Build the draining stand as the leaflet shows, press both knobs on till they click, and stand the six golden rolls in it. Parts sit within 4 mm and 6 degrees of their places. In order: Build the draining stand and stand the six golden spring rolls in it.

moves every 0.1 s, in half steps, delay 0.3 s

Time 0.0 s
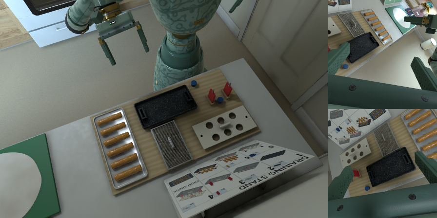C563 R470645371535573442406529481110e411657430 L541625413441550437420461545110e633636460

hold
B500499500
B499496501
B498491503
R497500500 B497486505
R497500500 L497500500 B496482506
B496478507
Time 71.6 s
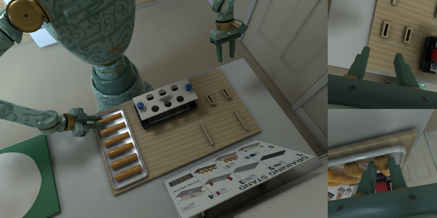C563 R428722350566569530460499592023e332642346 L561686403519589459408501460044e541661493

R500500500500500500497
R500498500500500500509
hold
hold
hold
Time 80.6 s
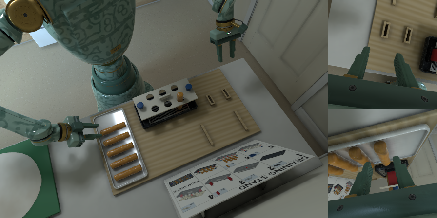C563 R429714337566569530460499592038e333641345 L561686403519589459408501460044e541661493

R506510503500500500497
R511522506
R514532509500500500497
R514534509
R511526506
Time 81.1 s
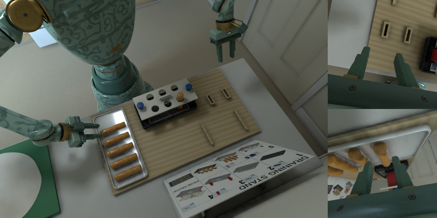C563 R430716337566569530460499591035e334642345 L561686403519589459408501460044e541661492

R508518503
hold
hold
hold
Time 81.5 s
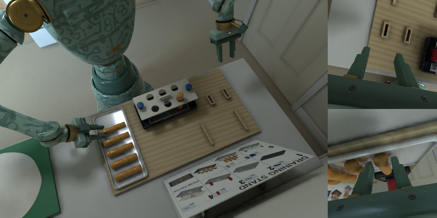C563 R433722338566569530459499591032e337648344 L561686403519589459408501460044e541661492

R499500501500500500497
R500500500500500500496
hold
R500498500500500500497
hold
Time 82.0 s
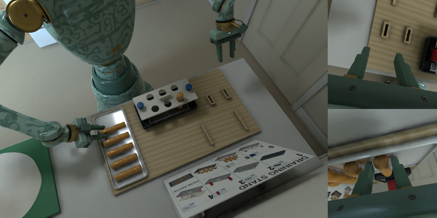C563 R433723339566569530459499591028e337648344 L561686403519589459408501460044e541661492

R499500501500500500497
hold
hold
hold
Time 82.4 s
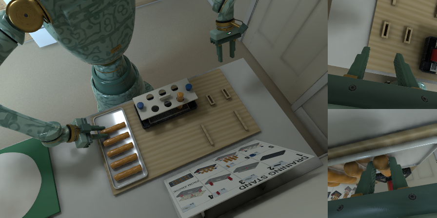C563 R433723338565569530459499591025e337648344 L561686403519589459408501460044e541661492

R499500501500500500497
R499500501500500500496
R500500500500500500509
R500500500500500500497
R500500500500500500496
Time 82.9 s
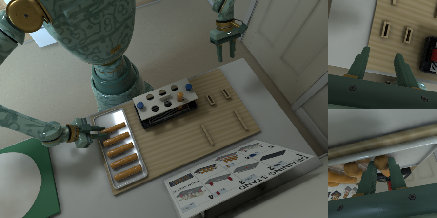C563 R433723339566569530460499591022e337648344 L561686403519589459408501460044e541661493

R500498500500500500509
R500498500500500500497
R500498500500500500496
R500500500500500500509
R499500501500500500497
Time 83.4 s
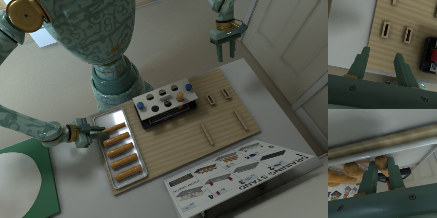C563 R433723339566569530460499591020e337648344 L561686403519589459408501460044e541661492

R499496501
R499482501494496500496
R501466501489490502509
R506444503477480505500
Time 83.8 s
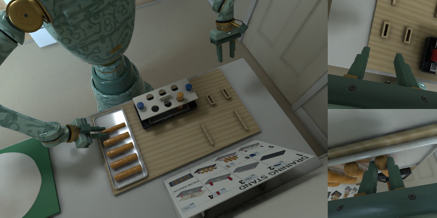C563 R433723338566569530460499591019e337648344 L561686403519589459408501460044e541661492

R511428506467472505500
R518422508462468505500
R525424510462466505500
R531428513462466505500
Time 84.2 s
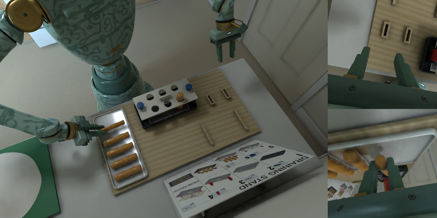C563 R433714339561574527450509586018e336643344 L561686403519589459408501460044e541661492

R538432515462466505500
R543436515460466507500
R546438515460466507500
R551440518460466507500e571500465
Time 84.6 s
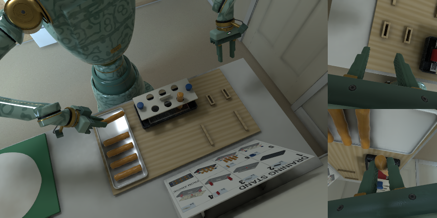C563 R439698341553583519431529566018e340641341 L561686403519589459408501460044e541661492

R554442521462466505500e580498466
R557446521462468505500
R560452521462468505500
R564454523460466507500
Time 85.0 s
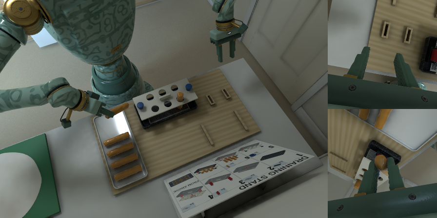C563 R448687343546588507417540540018e349643336 L561686403519589459408501460044e541661492

R567456523460466507500
R568460525460468507500
R569464526462468505500
R572468526462466505500
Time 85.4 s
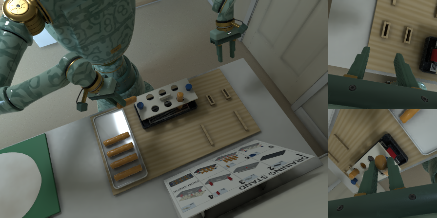C563 R460676348542590492410543506018e369642330 L561686403519589459408501460044e541661492

R574472525462466505500
R575480526462466505500
R576490528460466507500
R574504528460466507500
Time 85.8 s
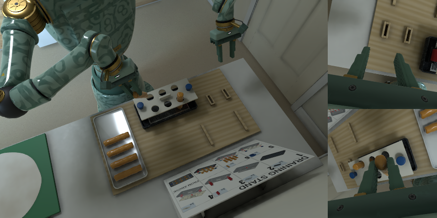C563 R475669353542587476411535472018e391637329 L561686403519589459408501460044e541661492

R568520525462466505500
R551540518463468504500
R535554512466472504500
R517548506477480502500
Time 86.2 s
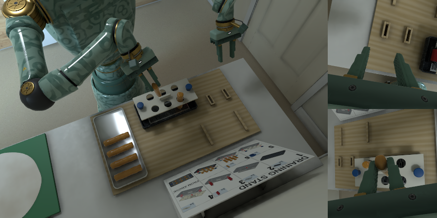C563 R491667358545581462420518443018e410635334 L561686403519589459408501460044e541661492

R504532502490490501500
R497516500
hold
hold
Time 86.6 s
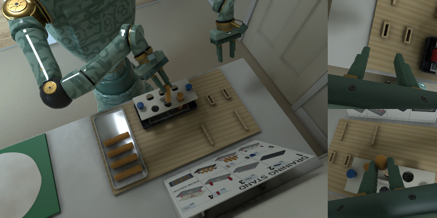C563 R500676361551572453433500426018e417642338 L561686403519589459408501460044e541661492

hold
hold
R500514500
R500532500
R500554500
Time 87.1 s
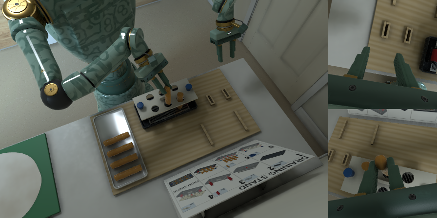C563 R500678361552572454434499425018e416644338 L561686403519589459408501460044e541661492

R499568501
R499568501
R499560501
R499544501
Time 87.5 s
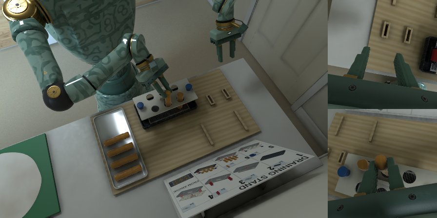C563 R500688361552572454434499425018e416650339 L561686403519589459408501460044e541661492

R499528501
R499512501
hold
hold
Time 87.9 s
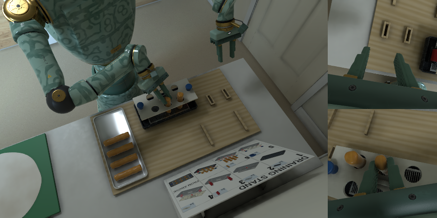C563 R500698361552572454434500425018e414655340 L561686403519589459408501460044e541661492

R500500500500500500520
hold
hold
R499498501
hold
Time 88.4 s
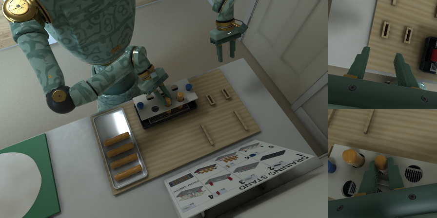C563 R500699361552572454434500425027e414655340 L561686403519589459408501460044e541661492

hold
hold
R494484505
R487466509501502499500
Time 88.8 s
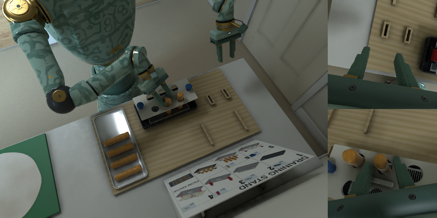C563 R500699361552572454434500425038e414655340 L561686403519589459408501460044e541661492

R475454509511510498500
R464452502524520497500
R454464491533528495500
R444482480538534495500
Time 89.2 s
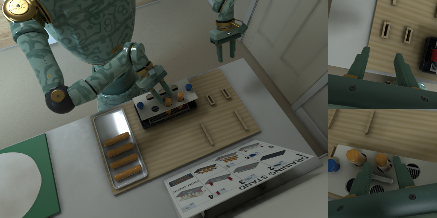C563 R498694362552572454433501426038e414654340 L561686403519589459408501460044e541661492

R438496473540536493500
R438502470541536492500
R439508469541534495500
R441512467541534495500
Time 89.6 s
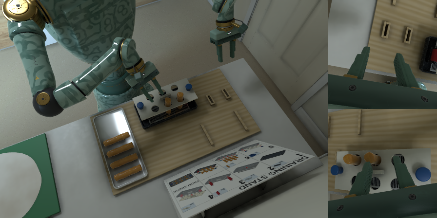C563 R488688360546581463420520444038e407651336 L561686403519589459408501460044e541661492

R441514467540534493500
R442516469540534493500
R444516467540534493500
R444518467540534493500
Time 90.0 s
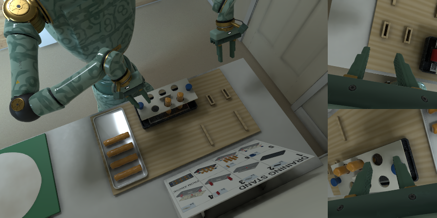C563 R475690353542588477411537474038e390651332 L561686403519589459408501460044e541661493

R446520468538534495500
R446520468538534495500
R448520469540534493500
R448522466540534493500
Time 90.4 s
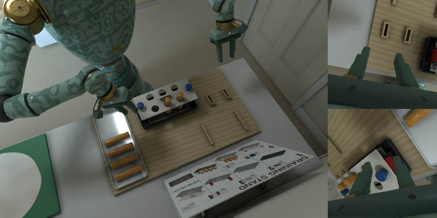C563 R462695345543590495411543513038e367651332 L561686403519589459408501460044e541661493

R449522468540534493500
R451524466540534493500
R451524466540534493500
R451526466540534493500
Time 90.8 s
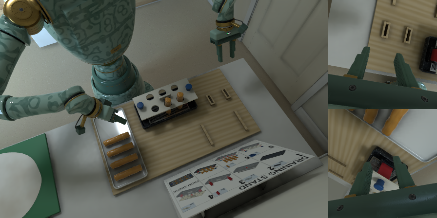C563 R453699339547588508419539543038e356650335 L561686403519589459408501460044e541661493

R454528467540534493500
R456530467538534495500
R461532468538534495500
R463534471537532493500
